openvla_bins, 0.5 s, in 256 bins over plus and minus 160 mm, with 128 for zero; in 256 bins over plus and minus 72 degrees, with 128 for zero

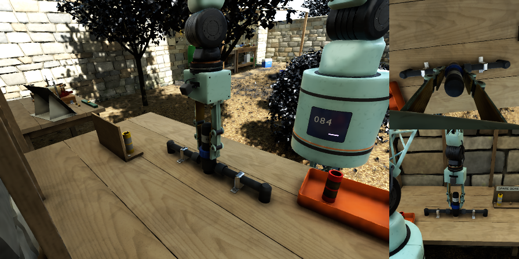R 44 55 629, 5 91 42, -53 -33 78, 59. Camera 411, -5 -91 -42

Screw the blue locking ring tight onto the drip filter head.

128 128 128 128 128 128 103
